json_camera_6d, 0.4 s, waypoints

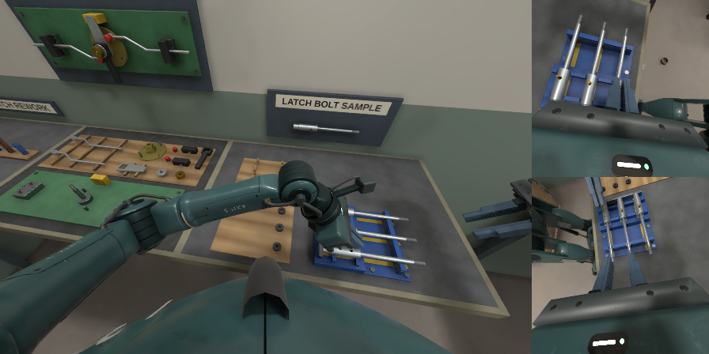R 406 92 388, -71 40 58, 16 -71 68, 26. L 191 135 428, 67 60 45, -17 70 -69, 5. Base. Camera 493, 0 -70 -72
{"right": {"position": [0.406, 0.092, 0.388], "rotation": [-0.685, -0.579, -0.442, 0.162, -0.713, 0.683], "gripper": 0.026}, "left": {"position": [0.191, 0.135, 0.428], "rotation": [0.726, -0.386, -0.569, -0.166, 0.705, -0.690], "gripper": 0.005}, "base": [0.000, 0.000, 0.000]}

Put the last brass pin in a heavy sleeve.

{"right": {"position": [0.406, 0.092, 0.387], "rotation": [-0.685, -0.579, -0.442, 0.162, -0.713, 0.683], "gripper": 0.026}, "left": {"position": [0.195, 0.139, 0.431], "rotation": [0.725, -0.388, -0.570, -0.164, 0.706, -0.689], "gripper": 0.000}, "base": [0.000, 0.000, 0.000]}
